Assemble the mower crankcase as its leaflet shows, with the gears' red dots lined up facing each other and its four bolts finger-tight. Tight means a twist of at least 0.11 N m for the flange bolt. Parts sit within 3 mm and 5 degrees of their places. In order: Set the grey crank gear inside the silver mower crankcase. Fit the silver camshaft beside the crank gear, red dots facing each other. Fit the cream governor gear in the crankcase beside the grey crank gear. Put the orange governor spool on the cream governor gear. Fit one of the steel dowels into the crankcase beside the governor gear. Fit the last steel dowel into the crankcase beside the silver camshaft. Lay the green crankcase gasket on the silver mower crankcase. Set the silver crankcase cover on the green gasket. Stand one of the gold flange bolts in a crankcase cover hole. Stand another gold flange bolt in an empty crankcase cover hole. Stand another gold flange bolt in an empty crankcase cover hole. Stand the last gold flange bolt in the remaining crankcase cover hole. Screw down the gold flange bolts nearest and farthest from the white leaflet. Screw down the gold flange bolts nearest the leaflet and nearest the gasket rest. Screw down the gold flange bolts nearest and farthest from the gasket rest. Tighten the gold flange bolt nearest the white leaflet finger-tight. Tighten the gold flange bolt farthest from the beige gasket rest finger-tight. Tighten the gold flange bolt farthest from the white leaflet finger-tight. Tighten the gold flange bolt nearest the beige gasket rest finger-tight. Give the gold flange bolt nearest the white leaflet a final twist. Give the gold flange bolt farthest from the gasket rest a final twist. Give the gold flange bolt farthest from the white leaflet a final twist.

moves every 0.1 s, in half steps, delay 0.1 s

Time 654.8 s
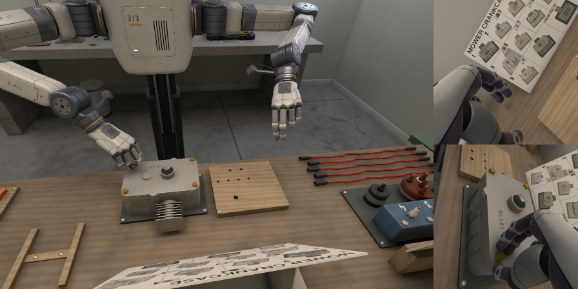C538 R440621376504600499595495468018t515530625i524563625m507563625r490540567l479539559e339544398 L551595387515594470529525592050t515485624i524421626m506421625r490460566l479461560e585542498

hold
hold
hold
hold
hold
hold
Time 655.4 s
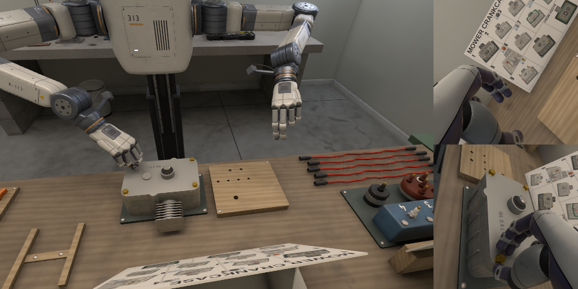C538 R440621376505600498595495469018t515530625i524563625m507563625r490540567l479539559e339544398 L551595387515594470529525592050t515485624i524421626m506421625r490460566l479461560e585542498

R496516501t500506500i500496501m500496501
R496518501
R496520501t500506500i500495500m500495500
Rt500504499i499497499m500499499
Rt501508498i499495499m500497499r500501498l500500499
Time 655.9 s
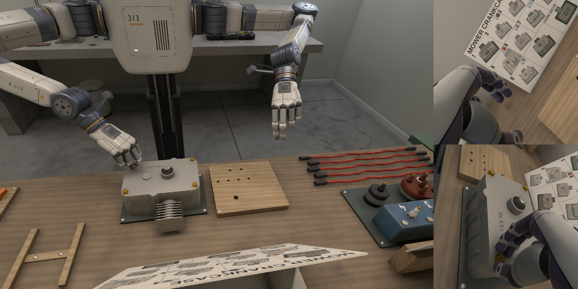C538 R440621376505600498595494469009t515535625i524559625m506558625r490540567l479539559e339544398 L551595387515594470529525592050t515485624i524421626m506421625r490460566l479461560e585542498

R494520499501504504500t501513496i499494498m499495498r500500497l501500497
R494520499501506504500m499494498
R496520501502508503500t501512496i499496499r500500497
R498518501502512503500r500500497l501501498
R501518502502518503500l501501498
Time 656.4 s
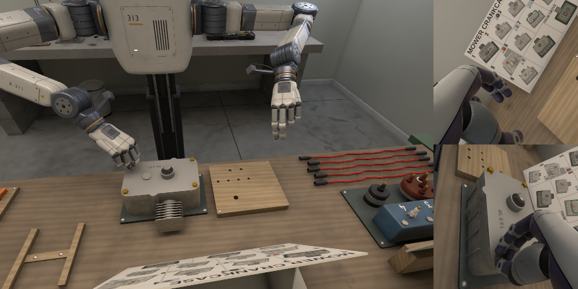C538 R439621376505600499593495464000t516540623i523555624m505553623r491540563l479539557e338546398 L551595387515594470529525592050t515485624i524421626m506421625r490460566l479461560e585542498

R501518502502526503500r499500497l500500498
R501518502501536502500r499500497l500500498
R501518502500540503500t501510497l500500498
R500518500500542503500r500501497l500501498
R502518499501542502500l500501498
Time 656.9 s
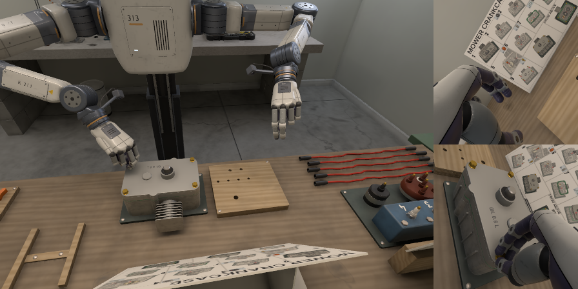C538 R440621377504600497580495441000t514540623i523554624m505552623r490540559l478540553e338553400 L551595387515594470529525592050t515485624i524421626m506421625r490460566l479461560e585542498

R502518499501544502500i499498500m501499500e519530492
R503518498502544503500t502508497r500501499l501501499
R503516498502544503500t502507498
R503518498502542503500t502506498i500499500m500501500r500501499
R502518499501542502500t502505499i500499500m500503501r499502499
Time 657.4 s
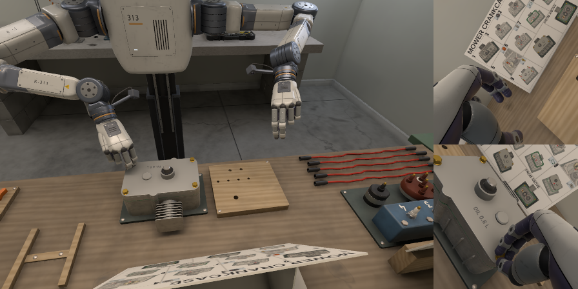C538 R440621377503600497554496416000t514540623i523554624m506551623r490542557l478541551e343559397 L551595387515594470529525592050t515485624i524421626m506421625r490460566l479461560e585542498

R503518500501542502500t502503499i500500501r499501501
R503518500502540503500m501503502r500500502l501499501
R504518502502526503500t502503499r500499503l501499502
R504518502502512503500t502503500i500501500m500502501r500499503l501499503
Rt502502500r500499503
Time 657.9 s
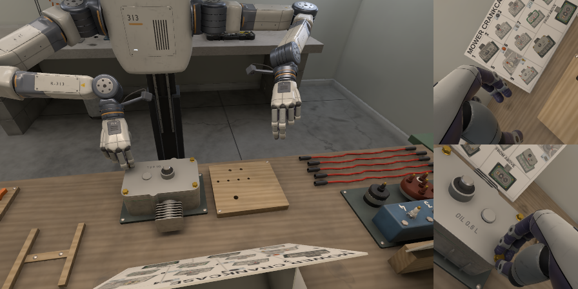C538 R440621376502600495528495404002t513537624i523555625m506553624r490542558l478541552e349564395 L551595387515594470529525592050t515485624i524421626m506421625r490460566l479461560e585542498

Rm500502500r500499503l501500503
hold
Rr500500502l501499502
Rt502501500i500501501m501502501
Rt501498500i500504501m501505501r500500502l501499502
Rt501495500i500507501m500507501r500499503l500500502
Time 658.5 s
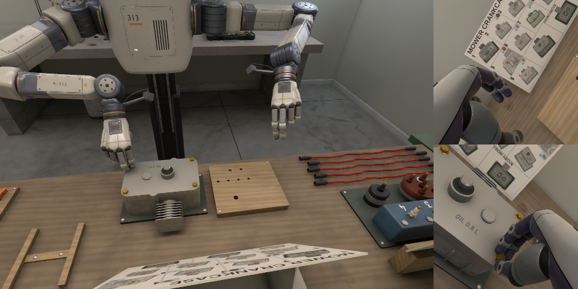C538 R440621376502600495527495404005t515536625i523556625m506556624r490541563l479539557e350564395 L551595387515594470529525592050t515485624i524421626m506421625r490460566l479461560e585542498

Rt500495500m500507501l500500502
Ri500505500
hold
hold
hold
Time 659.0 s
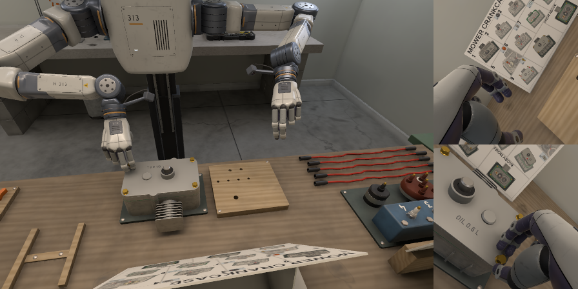C538 R440621376502600495527495404019t514530625i523564625m506563625r490540566l478539559e350564395 L551595387515594470529525592050t515485624i524421626m506421625r490460566l479461560e585542498

R497514502
R498506504
R497500502e500490497
R498494501
R498492501
